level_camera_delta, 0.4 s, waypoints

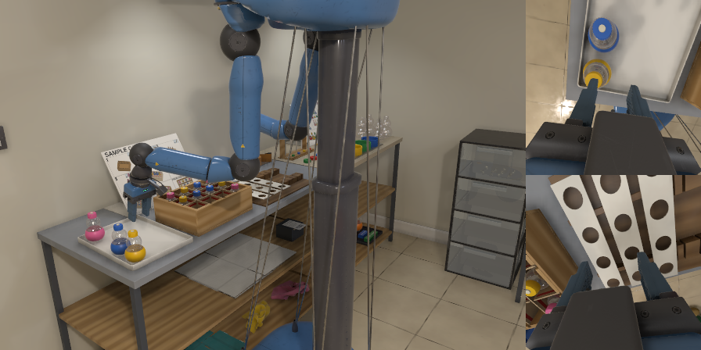R -92 589 1948, 0 100 0, 74 0 68, 68. L -428 576 1349, -20 97 17, 62 -1 79, 44. Base. Camera 740, -1 32 95, 100 3 0

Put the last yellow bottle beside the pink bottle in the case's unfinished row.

R500500500 L481524474499499501500 B500500500
